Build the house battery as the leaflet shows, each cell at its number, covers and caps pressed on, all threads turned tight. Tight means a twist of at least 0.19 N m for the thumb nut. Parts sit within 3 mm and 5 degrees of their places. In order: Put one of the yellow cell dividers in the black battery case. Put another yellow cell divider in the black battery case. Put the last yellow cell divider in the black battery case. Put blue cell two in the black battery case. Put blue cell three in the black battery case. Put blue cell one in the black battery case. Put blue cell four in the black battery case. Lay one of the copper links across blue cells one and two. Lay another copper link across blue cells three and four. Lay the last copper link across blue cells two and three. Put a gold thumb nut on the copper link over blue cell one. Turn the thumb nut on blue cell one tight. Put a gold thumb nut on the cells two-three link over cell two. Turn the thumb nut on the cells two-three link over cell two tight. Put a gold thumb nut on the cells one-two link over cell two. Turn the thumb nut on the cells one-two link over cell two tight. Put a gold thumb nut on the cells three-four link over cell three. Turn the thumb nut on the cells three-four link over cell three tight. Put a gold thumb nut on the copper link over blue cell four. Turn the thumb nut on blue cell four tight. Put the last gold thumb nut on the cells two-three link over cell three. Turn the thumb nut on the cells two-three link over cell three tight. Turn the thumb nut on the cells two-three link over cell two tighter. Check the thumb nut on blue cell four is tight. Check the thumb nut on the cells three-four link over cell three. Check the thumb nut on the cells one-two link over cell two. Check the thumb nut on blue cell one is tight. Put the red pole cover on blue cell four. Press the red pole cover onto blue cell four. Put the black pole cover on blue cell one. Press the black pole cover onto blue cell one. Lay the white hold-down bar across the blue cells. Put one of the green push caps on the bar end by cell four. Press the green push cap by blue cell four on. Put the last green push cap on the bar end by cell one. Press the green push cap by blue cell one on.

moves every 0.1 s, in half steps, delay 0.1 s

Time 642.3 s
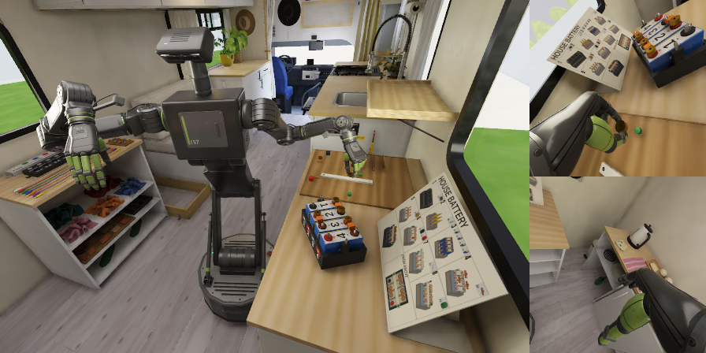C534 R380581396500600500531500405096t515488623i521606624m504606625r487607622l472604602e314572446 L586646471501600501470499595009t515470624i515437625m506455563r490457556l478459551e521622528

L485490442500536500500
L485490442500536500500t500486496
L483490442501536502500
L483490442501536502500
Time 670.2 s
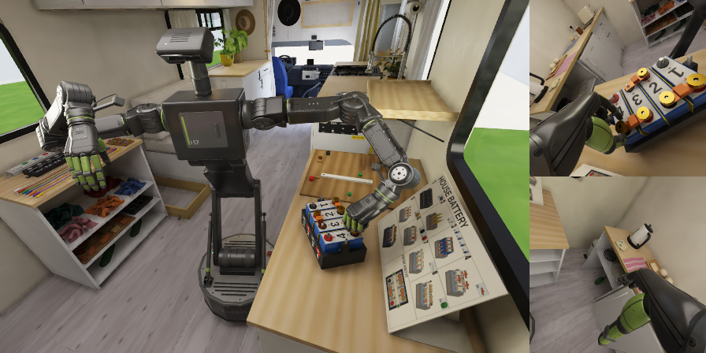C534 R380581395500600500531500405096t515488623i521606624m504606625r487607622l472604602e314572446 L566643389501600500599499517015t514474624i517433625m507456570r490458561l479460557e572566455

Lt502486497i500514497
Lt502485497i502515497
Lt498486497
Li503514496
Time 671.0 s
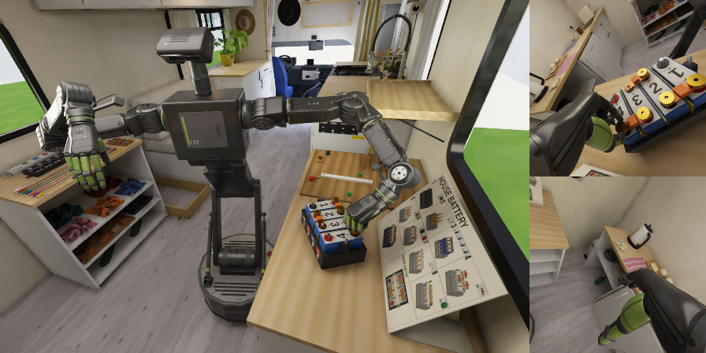C534 R380581395500600500531500405096t515488623i521606624m504606625r487607622l472604602e314572446 L565643389501600500599499517008t510470624i520439625m507456570r490458561l479460557e572566455

Lt500483497i502515496
Lt502483497i501515496
hold
Lt497499500i504500500
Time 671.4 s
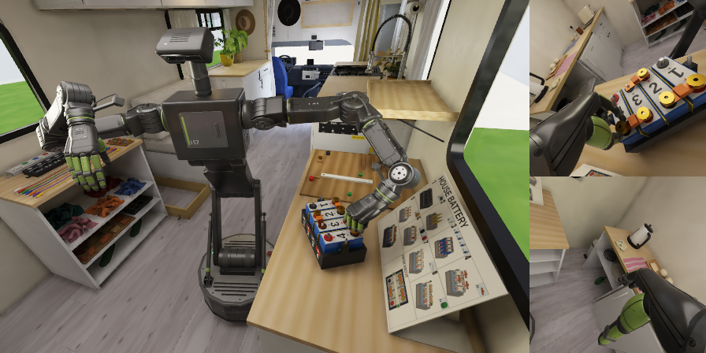C534 R380581395500600500531500405096t515488623i521606624m504606625r487607622l472604602e314572446 L566643389501600500599499517002t504466624i527443625m507456570r490458561l479460557e572566455

Lt495501500i504497500
Lt497503500i503496500
Lt503505500i498493500
Lt510507500i491492500
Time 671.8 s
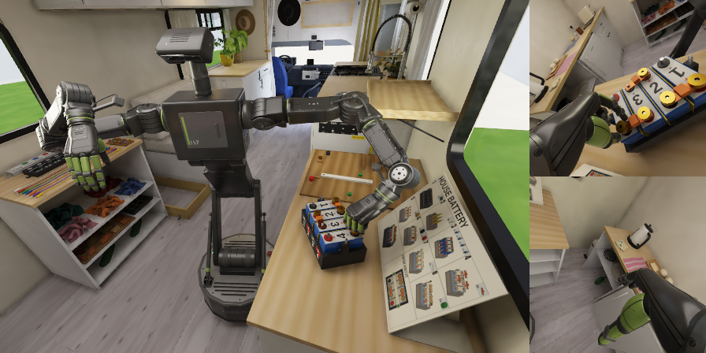C534 R380581395500600500531500405096t515488623i521606624m504606625r487607622l472604602e314572446 L565643389501600500599499517005t500468624i530441625m507456570r490458561l479460557e572566455

Lt514506500i487494500
Lt511503500i489498500
Lt507496499i495505499
Lt503488498i499512498
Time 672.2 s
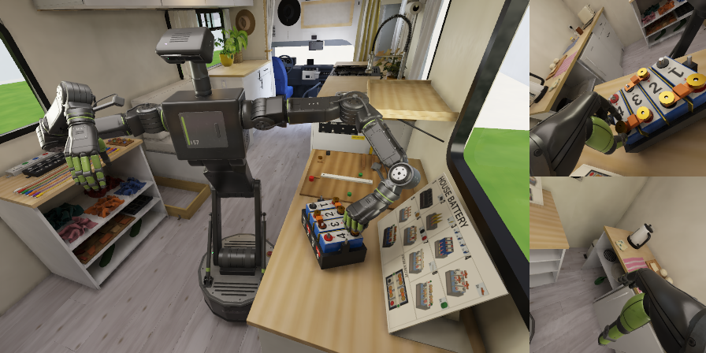C534 R380581395500600500531500405096t515488623i521606624m504606625r487607622l472604602e314572446 L566643389501600500599499517013t515473624i516435625m507456570r490458561l479460557e572566455

Lt501485496i501515496
Lt498486496i502514496
hold
Lt498486497i504514496
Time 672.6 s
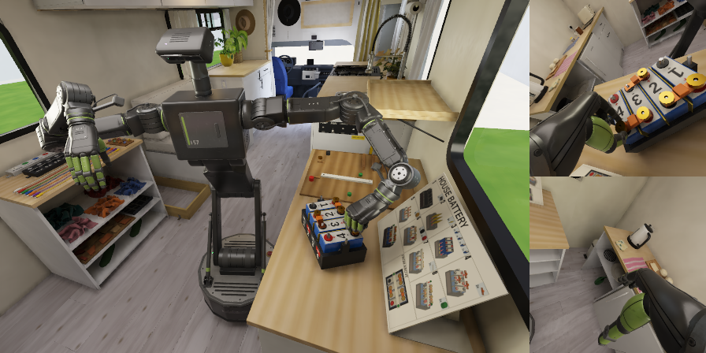C534 R380581395500600500531500405096t515488623i521606624m504606625r487607622l472604602e314572446 L566643390501600500599499517009t514471624i516438625m507456570r490458561l479460557e572566455

Lt498485497
Lt498484497i504514496
L499498503t498483496i503515495
Lt499483496
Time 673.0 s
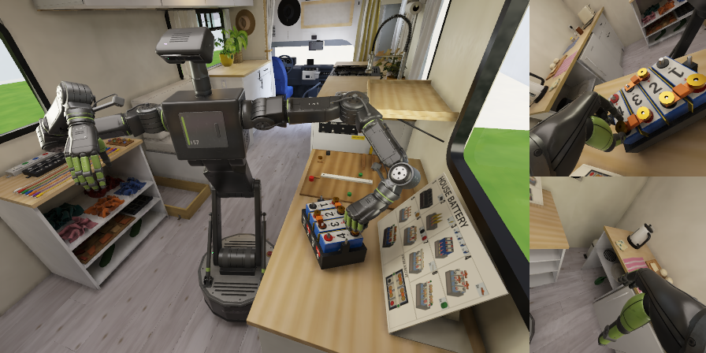C534 R380581395500600500531500405096t515488623i521606624m504606625r487607622l472604602e314572446 L566643389501600500599499517007t509469624i522439625m507456570r490458561l479460557e572566455

Lt501483496i500515495
Lt503483497
Lt497497500i503502500
Lt495500500i504499500
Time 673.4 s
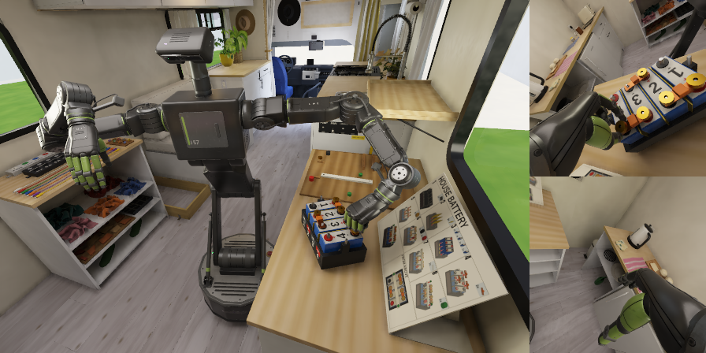C534 R380581395500600500531500405096t515488623i521606624m504606625r487607622l472604602e314572446 L566643390501600500599499517003t504466624i527442625m507456570r490458561l479460557e572566455

Lt496502500i504498500
Lt500504500i500495500
Lt507507500i494492500
Lt513507500i488492500
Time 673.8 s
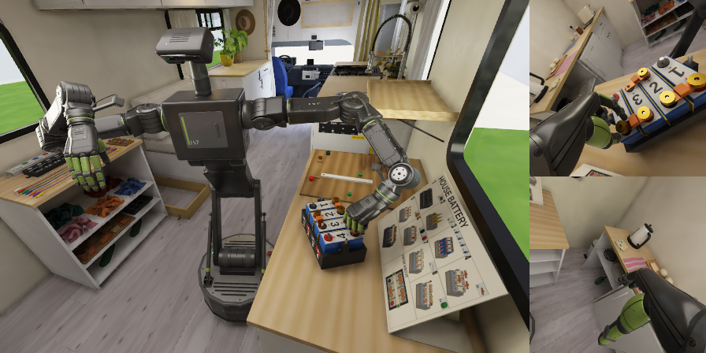C534 R380581395500600500531500405096t515488623i521606624m504606625r487607622l472604602e314572446 L566643389501600500599499517009t502470624i528437625m507456570r490458561l479460557e572566455

Lt513505500i487495500
Lt509499499i492502499
Lt505491498i498510498
Lt502485497i501515497
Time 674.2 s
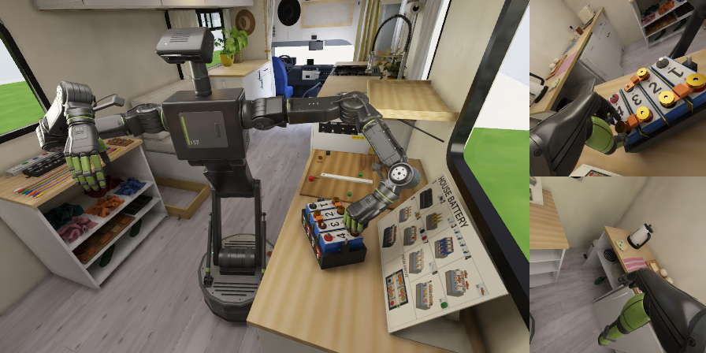C534 R380581395500600500531500405096t515488623i521606624m504606625r487607622l472604602e314572446 L566643389501600500599499517011t516472624i516436624m507456570r490458561l479460557e572566455

Lt498486497i502515497
Lt498486497
Lt498486496i503514496
Lt498485496i504514495
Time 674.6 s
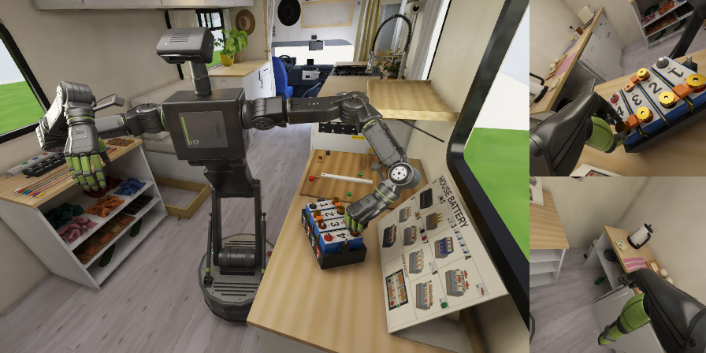C534 R380581395500600500531500405096t515488623i521606624m504606625r487607622l472604602e314572446 L566643390501600500599499517009t514471624i516438625m507456570r490458561l479460557e572566455

Lt497484496i504514495
Li504515495
Lt499483497
Lt500483497i501515496
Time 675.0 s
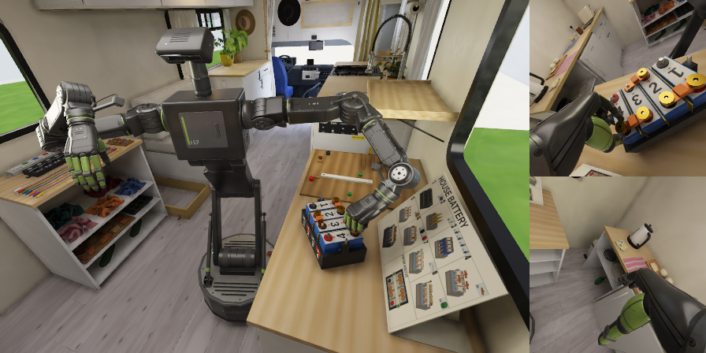C534 R380581395500600500531500405096t515488623i521606624m504606625r487607622l472604602e314572446 L566643389501600500599499517007t508469624i523439625m507456570r490458561l479460557e572566455

Lt502483497i499515496
Lt497496500i503503500
Lt496499500i504500500
Lt495501500i504498500
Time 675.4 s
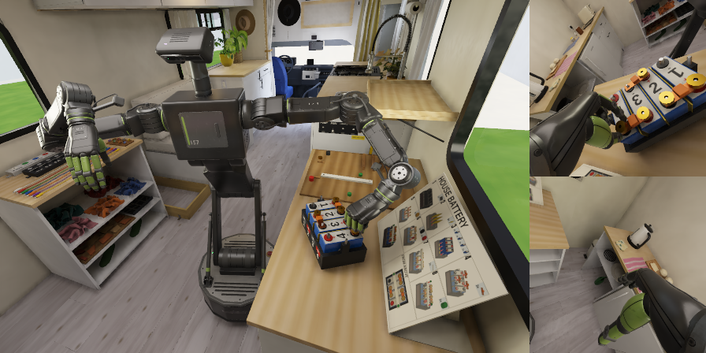C534 R380581395500600500531500405096t515488623i521606624m504606625r487607622l472604602e314572446 L566643389501600500599499517003t503467624i528442626m507456570r490458561l479460557e572566455

Lt499502499i502496499
Lt504506500i496493500
Lt511507500i490492500
Lt514506500i487494500
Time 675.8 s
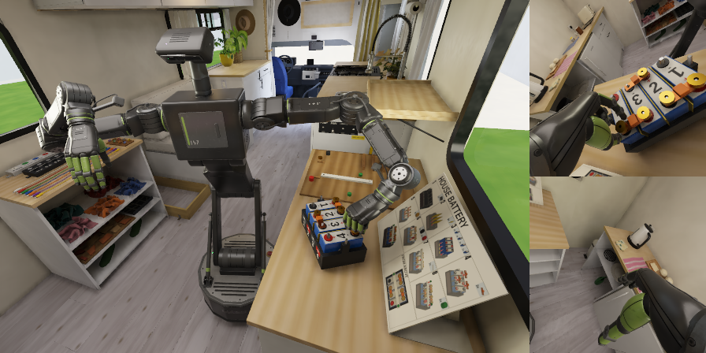C534 R380581395500600500531500405096t515488623i521606624m504606625r487607622l472604602e314572446 L566643389501600500599499517011t505472624i525436625m507456570r490458561l479460557e572566455

Lt511502499i490499499
Lt506494499i496506499
Lt503487498i500513498
Lt501485497i501515497
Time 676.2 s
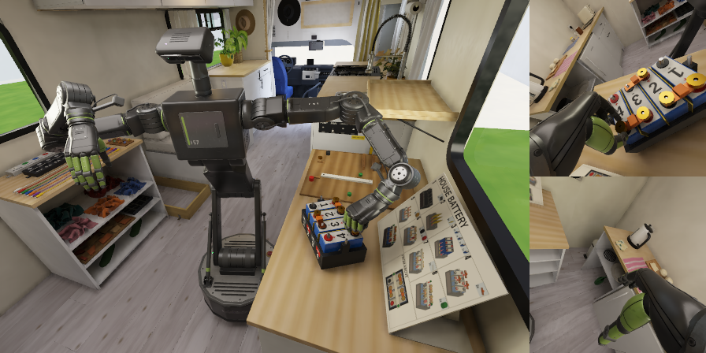C534 R380581395500600500531500405096t515488623i521606624m504606625r487607622l472604602e314572446 L566643389501600500599499517010t516471624i516437625m507456570r490458561l479460557e572566455

Lt498486496i502514496
hold
Lt498486496i504514495
Lt497485496
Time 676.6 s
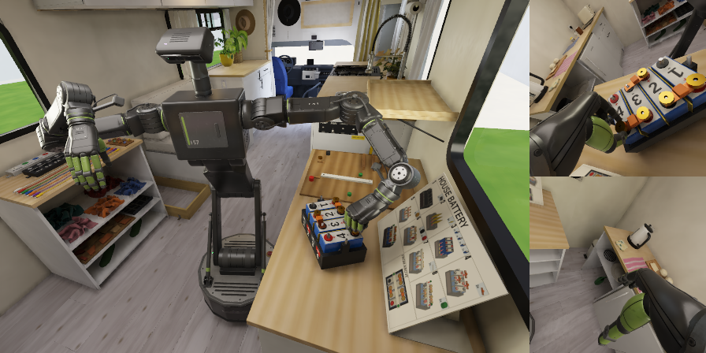C534 R380581395500600500531500405096t515488623i521606624m504606625r487607622l472604602e314572446 L566643390501600500599499517009t514471624i516438625m507456570r490458561l479460557e572566455

Lt497484497i504515496
Lt498483497i503515496
Lt499482497i502515496
Li500515495
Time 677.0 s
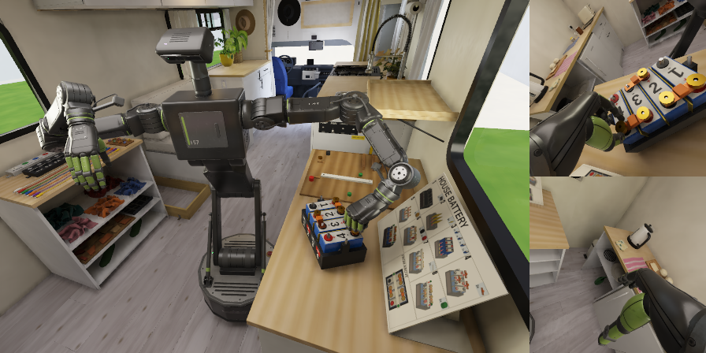C534 R380581395500600500531500405096t515488623i521606624m504606625r487607622l472604602e314572446 L566643390501600500599499517007t508469624i523440626m507456570r490458561l479460557e572566455

Lt503483497i499515495
Lt496498500i503501500
Lt495501500i504498500
Li503497500
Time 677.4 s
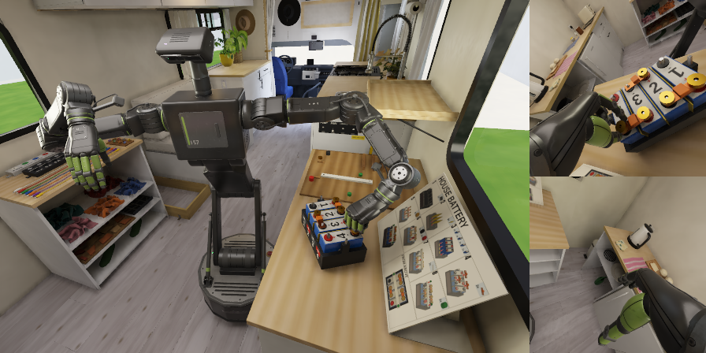C534 R380581395500600500531500405096t515488623i521606624m504606625r487607622l472604602e314572446 L566643389501600500599499517003t501467625i529442625m507456570r490458561l479460557e572566455

Lt502505500i499495500
Lt509507500i493492500
Lt514507500i488493500
Lt512504499i488497500
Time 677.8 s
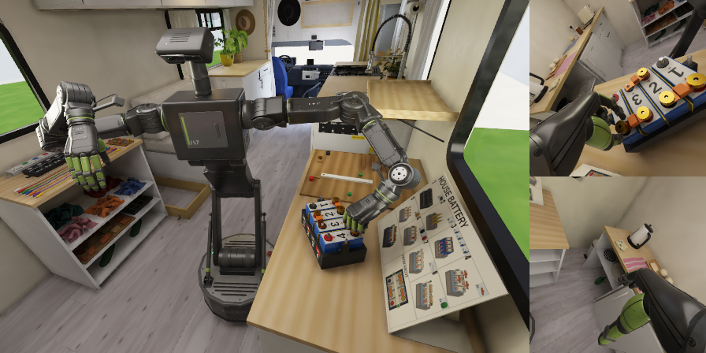C534 R380581395500600500531500405096t515488623i521606624m504606625r487607622l472604602e314572446 L566643389501600500599499517011t506472625i525436625m507456570r490458561l479460557e572566455

Lt508497499i493503499
Lt503490498i498511498
Lt502485497i501515497
Lt498486497i502514497
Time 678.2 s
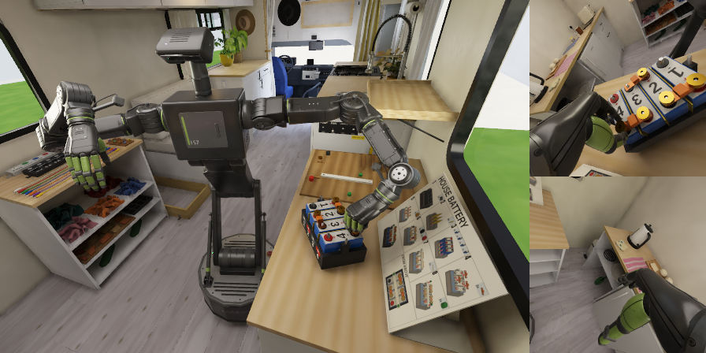C534 R380581395500600500531500405096t515488623i521606624m504606625r487607622l472604602e314572446 L566643389501600500599499517010t515471624i516437625m507456570r490458561l479460557e572566455

hold
Lt498486496i503514495
Lt498485496i504514495
Lt497484496
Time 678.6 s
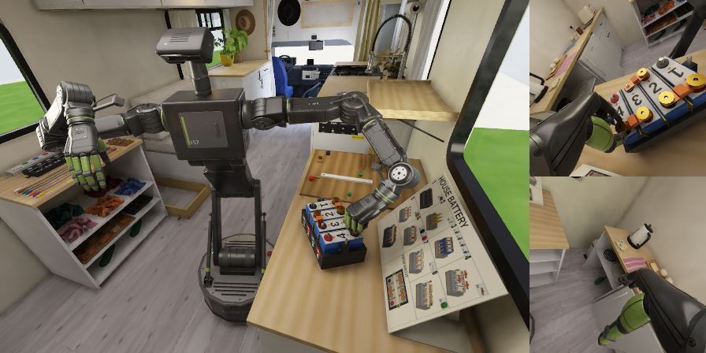C534 R380581395500600500531500405096t515488623i521606624m504606625r487607622l472604602e314572446 L566643390501600500599499517009t513471624i518438625m507456570r490458561l479460557e572566455

Lt498483496i504515495
Lt499483497
Lt500482497i501515496
Li499515496
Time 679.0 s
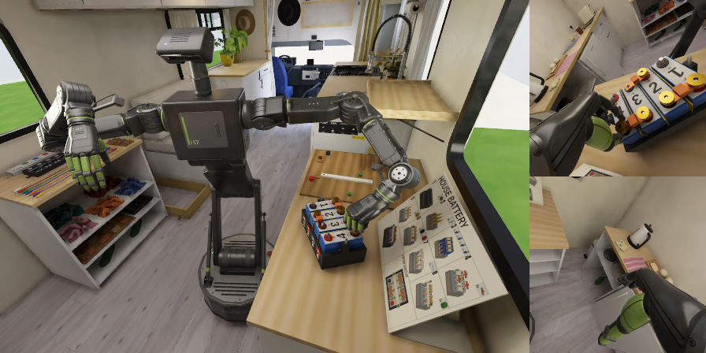C534 R380581395500600500531500405096t515488623i521606624m504606625r487607622l472604602e314572446 L566643389501600500599499517005t506468624i525440625m507456570r490458561l479460557e572566455

Lt497497500i503503500
Lt496500499i504500499
Lt496501499i504498499
Lt499503500i500496500
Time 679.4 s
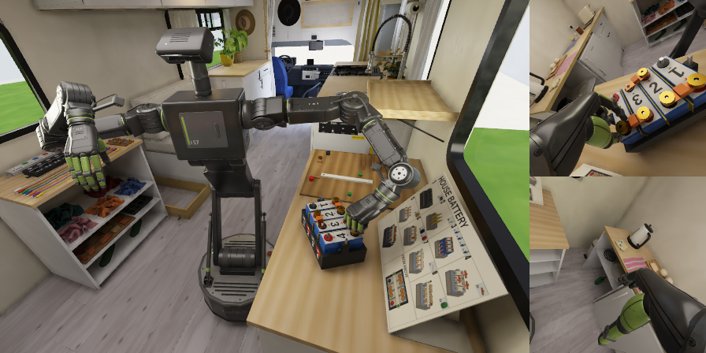C534 R380581395500600500531500405096t515488623i521606624m504606625r487607622l472604602e314572446 L566643389501600500599499517003t501467624i529442625m507456570r490458561l479460557e572566455

Lt506506500i495493500
Lt512507500i489492500
Lt514506500i487495500
Lt509501500i491500500
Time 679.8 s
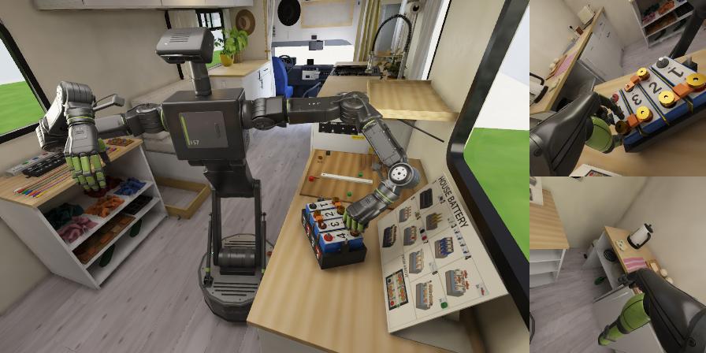C534 R380581395500600500531500405096t515488623i521606624m504606625r487607622l472604602e314572446 L566643390501600500599499517013t509473624i522434625m507456570r490458561l479460557e572566455

Lt505493499i497508499
Lt502486497i500514497
Lt501484497i501515497
Lt498486496i502514496
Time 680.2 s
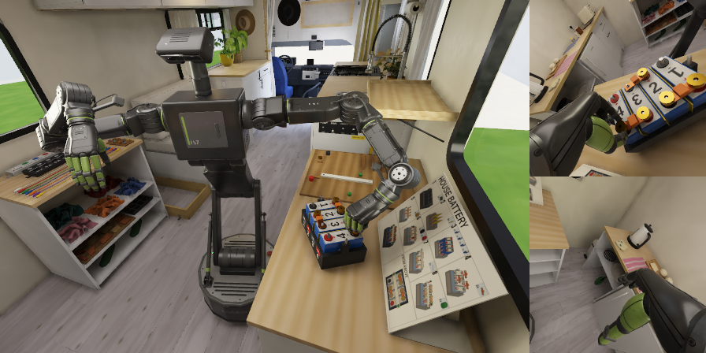C534 R380581395500600500531500405096t515488623i521606624m504606625r487607622l472604602e314572446 L566643389501600500599499517010t515471624i515437625m507456570r490458561l479460557e572566455

Li503514496
Lt497485496i504514495
Li504514495
Lt497484496i504515495
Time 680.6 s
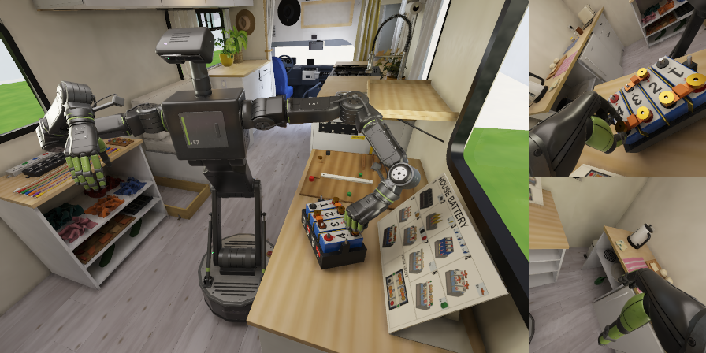C534 R380581395500600500531500405096t515488623i521606624m504606625r487607622l472604602e314572446 L566643390500600500599499517009t513471624i518438625m507456570r490458561l479460557e572566455

Lt498483497i503515496
Lt500482497i502515496
Lt501482497i500515495
Li498515495
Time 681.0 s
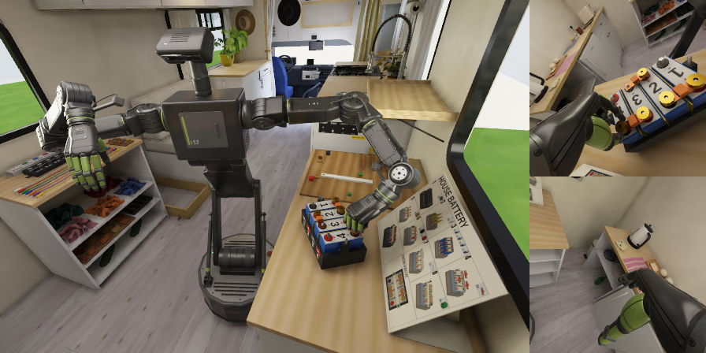C534 R380581395500600500531500405096t515488623i521606624m504606625r487607622l472604602e314572446 L566643390501600500599499517005t505468624i526441626m507456570r490458561l479460557e572566455

Lt496498500i503501500
Lt495501500i504498500
Lt497502500i503497500
Lt503505500i498494500
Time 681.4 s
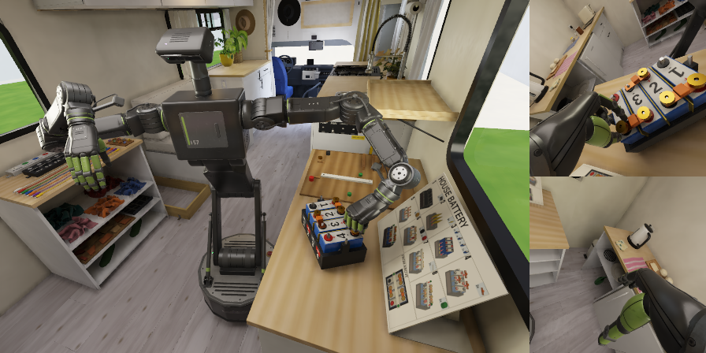C534 R380581395500600500531500405096t515488623i521606624m504606625r487607622l472604602e314572446 L566643389501600500599499517004t500468624i530441625m507456570r490458561l479460557e572566455

Lt510507500i491492500
Lt514506500i487493500
Lt512503499i489498499
Lt506496499i494505499
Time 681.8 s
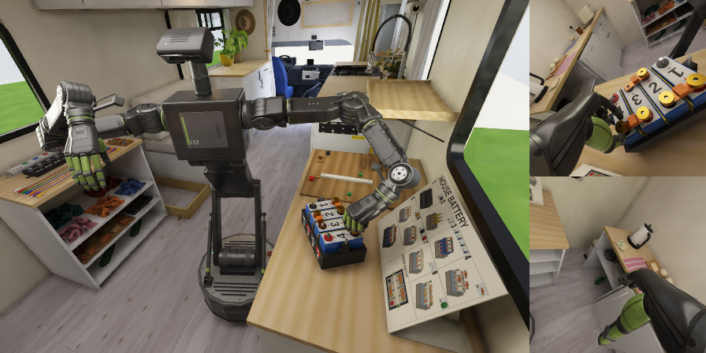C534 R380581395500600500531500405096t515488623i521606624m504606625r487607622l472604602e314572446 L566643390501600500599499517015t514474624i518433625m507456570r490458561l479460557e572566455

L498498501t503488498i499512498
Lt501484497i501515497
Lt498485496i502515496
Li503514496
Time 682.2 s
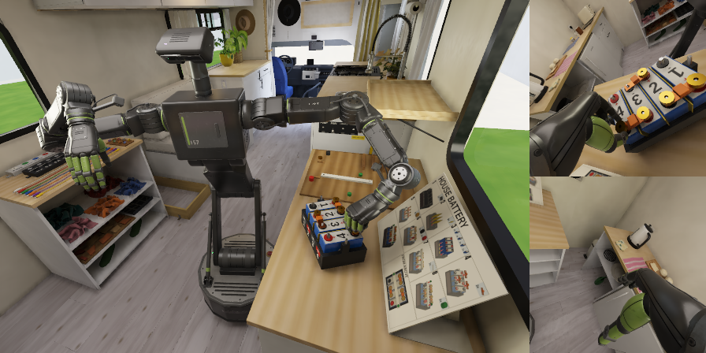C534 R380581395500600500531500405096t515488623i521606624m504606625r487607622l472604602e314572446 L566643389501600500599499517010t515471624i515437625m507456570r490458561l479460557e572566455

Lt498485496
Lt497485496i504515495
Lt497484496i504515495
Lt497483496i504516495
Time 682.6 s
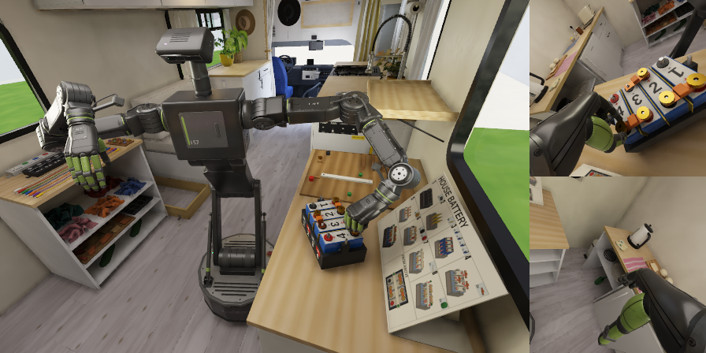C534 R380581395500600500531500405096t515488623i521606624m504606625r487607622l472604602e314572446 L566643389501600500599499517009t511471624i520438625m507456570r490458561l479460557e572566455

Lt498482497
Lt500482497i500516496
Lt502482497
Lt497497500i503502500
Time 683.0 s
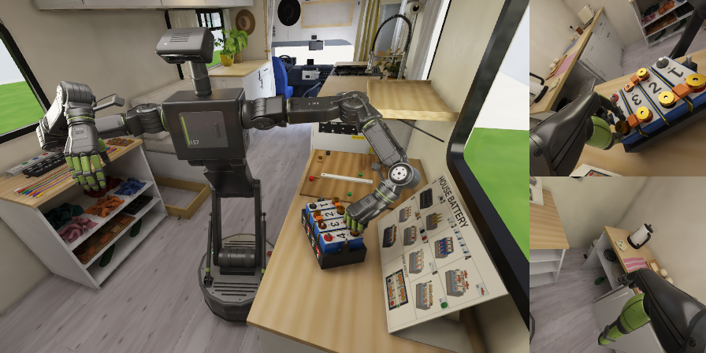C534 R380581395500600500531500405096t515488623i521606624m504606625r487607622l472604602e314572446 L566643390501600500599499517003t503466624i526442626m507456570r490458561l479460557e572566455

Lt496501500i504499500
Li504498499
Lt501504499i500496499
Lt507507500i493493500
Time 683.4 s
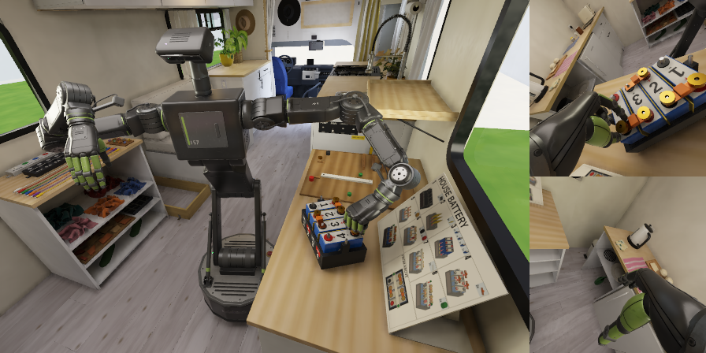C534 R380581395500600500531500405096t515488623i521606624m504606625r487607622l472604602e314572446 L566644389501600500599499517005t500468624i530440625m507456570r490458561l479460557e572566455

Lt513507500i488492500
Lt513505500i487495500
Lt509499499i493502499
Lt504491498i498509498
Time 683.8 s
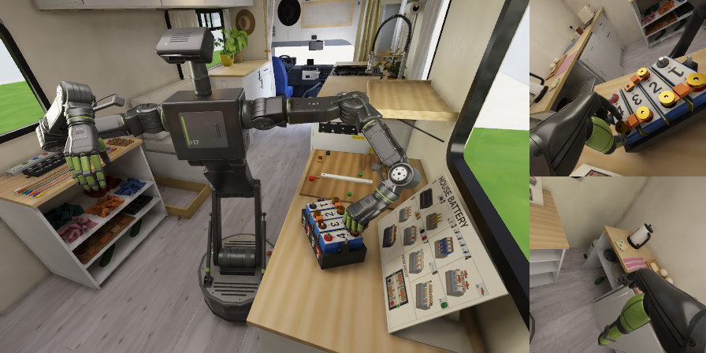C534 R380581395500600500531500405096t515488623i521606624m504606625r487607622l472604602e314572446 L566644389501600500599499517015t514474624i517433625m507456570r490458561l479460557e572566455

Lt502485497i501515497
Lt498485497i502515497
hold
Li503514496
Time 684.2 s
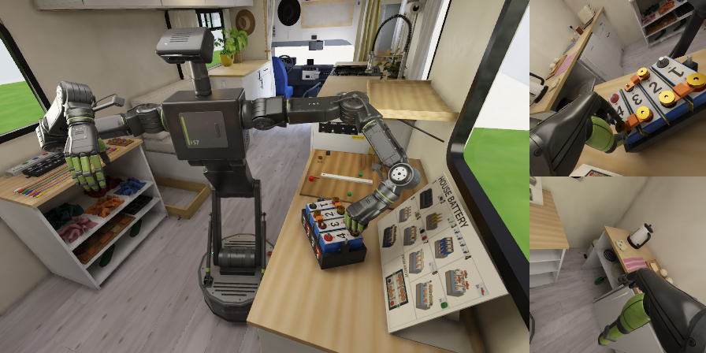C534 R380581395500600500531500405096t515488623i521606624m504606625r487607622l472604602e314572446 L566643389501600500599499517010t515471624i516437625m507456570r490458561l479460557e572566455

Lt498485496i503514495
Lt498484496i503514495
Lt498483496i503515495
Lt499483497i503515496
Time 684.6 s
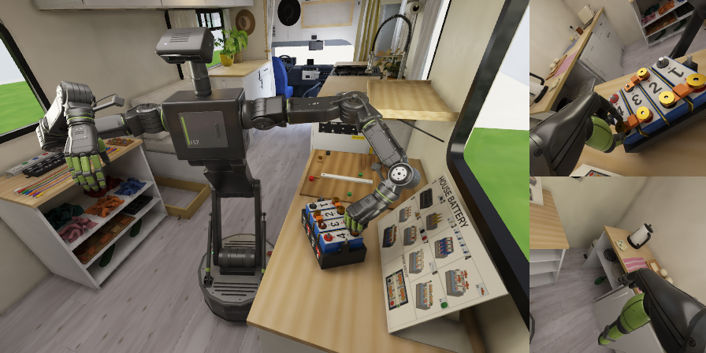C534 R380581395500600500531500405096t515488623i521606624m504606625r487607622l472604602e314572446 L566643390501600500599499517008t509470624i520439625m507456570r490458561l479460557e572566455

Lt500483497i502515496
Lt502483497i500515495
Lt497497500i503502500
Lt497500500i504500500
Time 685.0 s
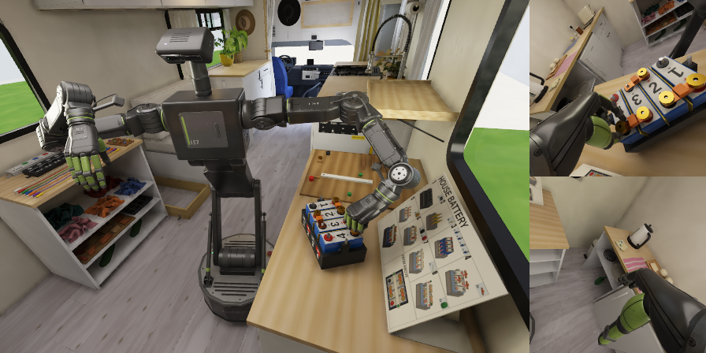C534 R380581395500600500531500405096t515488623i521606624m504606625r487607622l472604602e314572446 L566643390501600500599499517002t504466624i527442625m507456570r490458561l479460557e572566455

Lt496502500i504498500
Lt498503500i501497500
Lt504506500i496493500
Lt511507500i490492500
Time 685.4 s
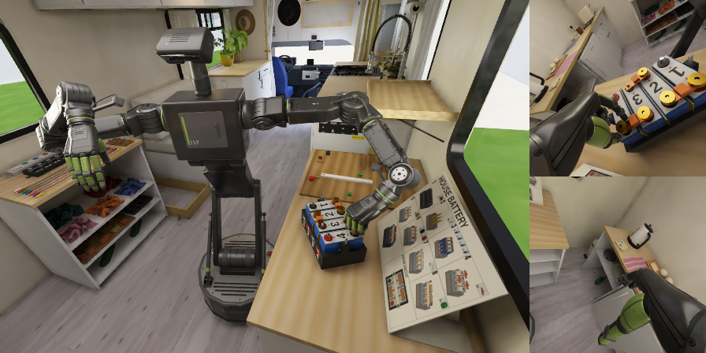C534 R380581395500600500531500405096t515488623i521606624m504606625r487607622l472604602e314572446 L566644389501600500599499517007t501469624i529439625m507456570r490458561l479460557e572566455

Lt514506500i487494500
Lt510502499i490499499
Lt506494499i496506499
Lt503487497i500513497
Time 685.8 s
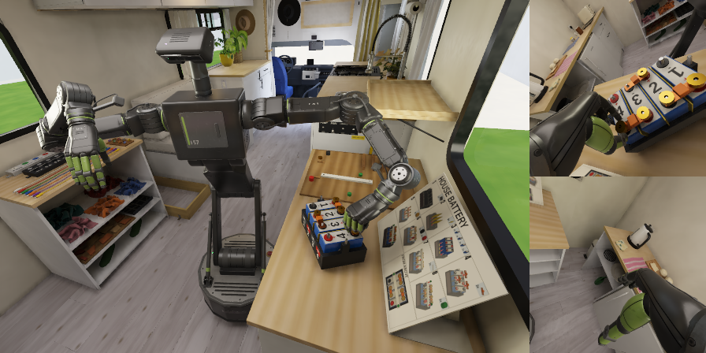C534 R380581395500600500531500405096t515488623i521606624m504606625r487607622l472604602e314572446 L566644389501600500599499517013t515473624i516435625m507456570r490458561l479460557e572566455

Lt502485497i502515497
Lt498486497
Li503514496
Lt497486496
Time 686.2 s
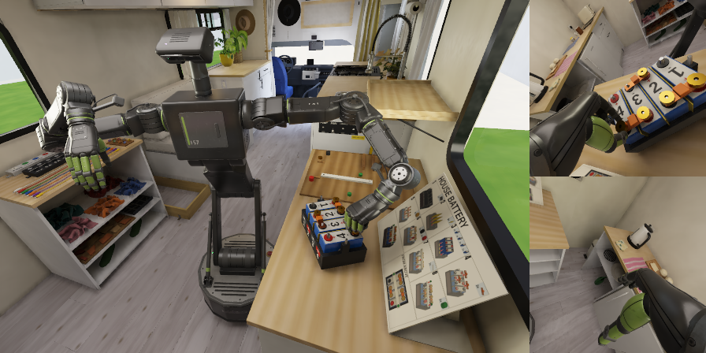C534 R380581395500600500531500405096t515488623i521606624m504606625r487607622l472604602e314572446 L566643389501600500599499517009t515471624i516438625m507456570r490458561l479460557e572566455

Lt497485496i503514495
Lt498484496i503515495
Lt499483497i503515496
Lt500483497i502515496
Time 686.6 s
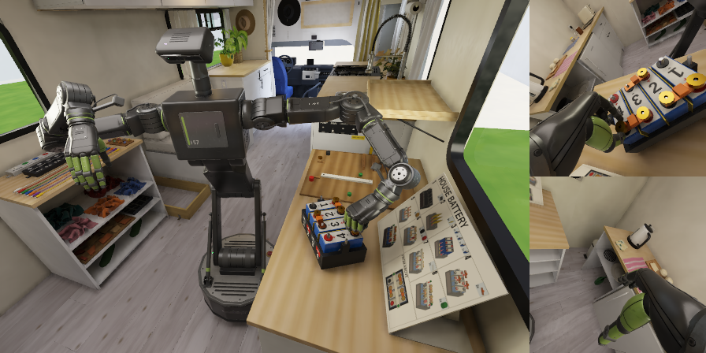C534 R380581395500600500531500405096t515488623i521606624m504606625r487607622l472604602e314572446 L566643389501600500599499517007t508469624i522439625m507456570r490458561l479460557e572566455

Li501515495
Lt503483497i499515495
Lt496498500i503501500
Lt495501500i504498500
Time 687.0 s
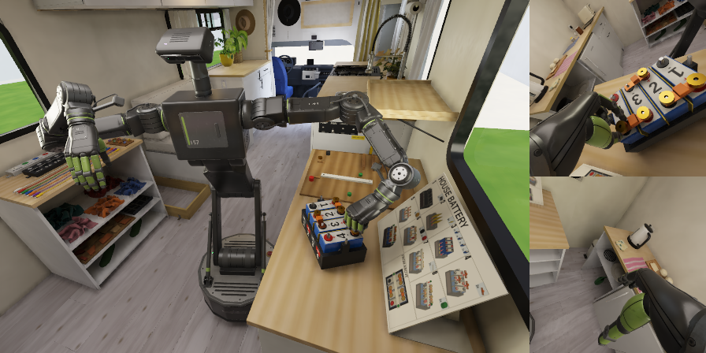C534 R380581395500600500531500405096t515488623i521606624m504606625r487607622l472604602e314572446 L566643389501600500599499517002t503466624i528442625m507456570r490458561l479460557e572566455

Lt496502500i503497500
Lt502505500i499495500
Lt509507500i493492500
Lt514507500i488493500
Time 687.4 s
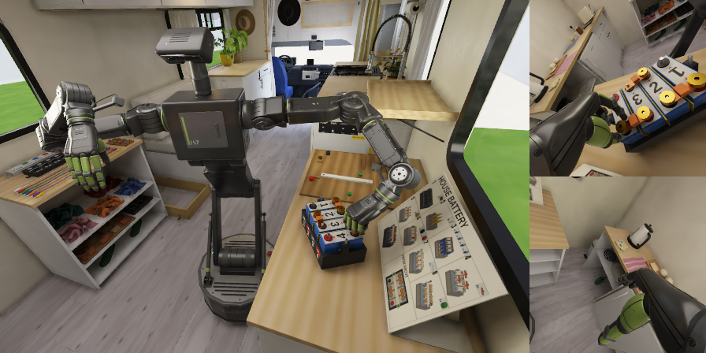C534 R380581395500600500531500405096t515488623i521606624m504606625r487607622l472604602e314572446 L566644389501600500599499517007t502469624i529438625m507456570r490458561l479460557e572566455

Lt512504499i488497499
Lt508498499i493503499
Lt503490498i498511498
Lt501485497i501515497
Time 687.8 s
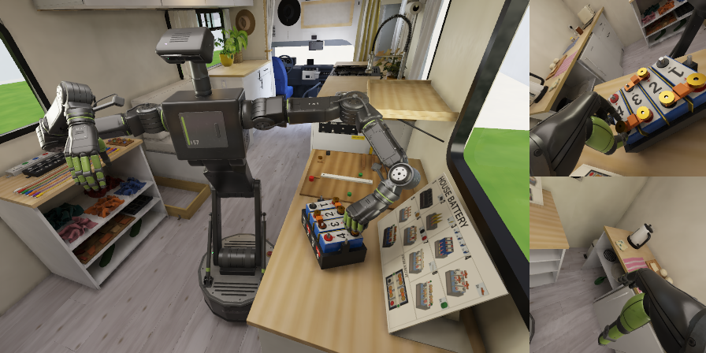C534 R380581395500600500531500405096t515488623i521606624m504606625r487607622l472604602e314572446 L566644389501600500599499517011t516472624i516437625m507456570r490458561l479460557e572566455

Lt498486497i502514497
hold
Lt498486497i503514496
Lt498485496i504514495
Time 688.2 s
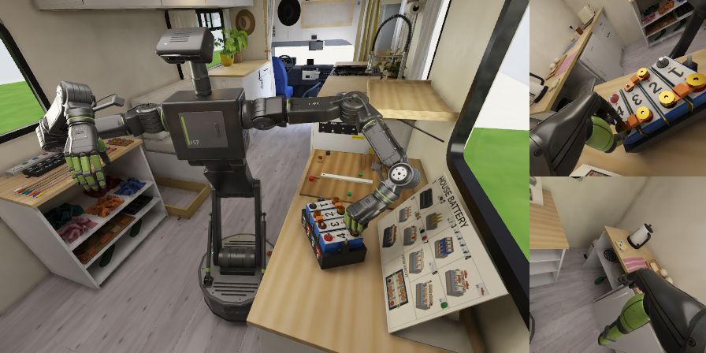C534 R380581395500600500531500405096t515488623i521606624m504606625r487607622l472604602e314572446 L566643389501600500599499517009t514471624i516438625m507456570r490458561l479460557e572566455

Lt497484496i504514495
Lt498483496i504515495
Lt499483497
Lt500483497i500515496
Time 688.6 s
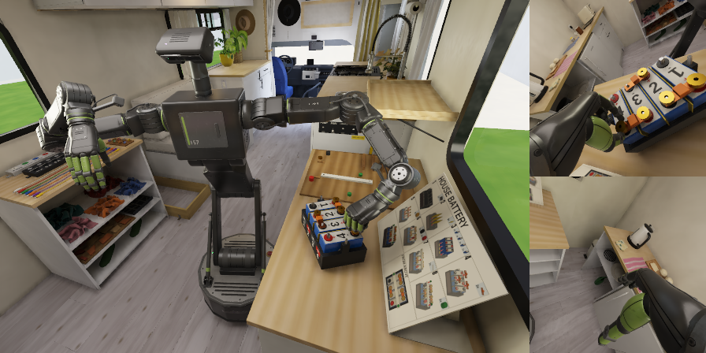C534 R380581395500600500531500405096t515488623i521606624m504606625r487607622l472604602e314572446 L566643389501600500599499517006t507469624i524440625m507456570r490458561l479460557e572566455

Lt502483497i498515496
Lt497497500i503503500
Lt495500499i504500499
Lt496501499i505498499
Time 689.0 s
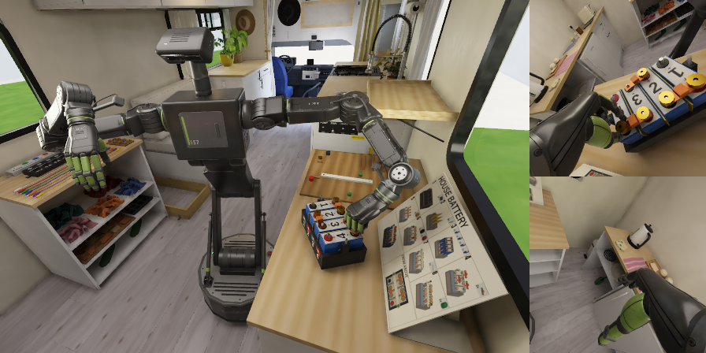C534 R380581395500600500531500405096t515488623i521606624m504606625r487607622l472604602e314572446 L566643389501600500599499517003t502467624i528442626m507456570r490458561l479460557e572566455

Lt500503500i501496500
Lt506506500i495493500
Lt512507500i489493500
Lt513506500i487495500
